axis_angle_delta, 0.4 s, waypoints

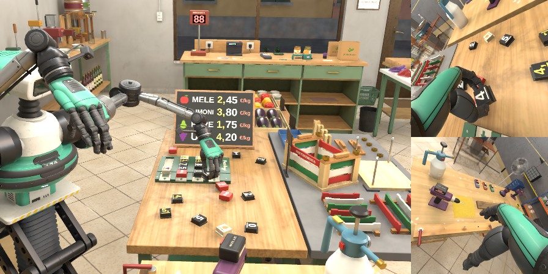R 515 -153 462, 0 0 -100, 100 0 0, 96, tips 15 -12 123, 21 106 124, 4 106 125, -13 107 122, -28 104 102. L 372 525 82, 1 0 -100, -91 41 -1, 35, tips 15 -23 124, 24 -72 125, 6 -73 125, -10 -41 57, -22 -41 52. Base. Camera 1191 -678 775, -54 77 -35, 82 58 2

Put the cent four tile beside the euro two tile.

right position: 0.0 0.0 -0.1; rotation: -0.29 0.86 -0.43 0.1
left position: -2.4 6.6 -1.2; rotation: 0.01 -0.01 -1.00 24.0; gripper: 2.0; thumb: 0.2 -1.9 -0.5; index: -0.1 1.0 -0.2; middle: 0.0 1.0 -0.3; ring: -0.1 -0.2 -0.2; little: 0.0 0.0 0.0
base: 0.0 0.0 0.0
